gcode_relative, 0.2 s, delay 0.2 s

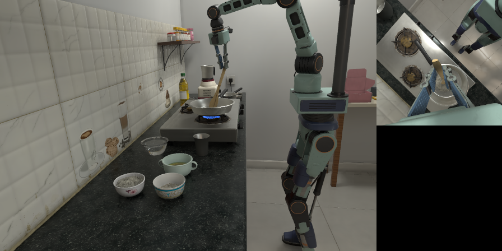R 469 -21 380, -12 -19 -97, -87 50 1, 20. Base. Camera 333 1489 501, 22 -93 -29, -97 -21 -6

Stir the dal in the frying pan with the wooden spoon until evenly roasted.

G91 G1 X0.1 Y0.4 Z-3.1 A0.0 B0.0 C0.0 S0.0
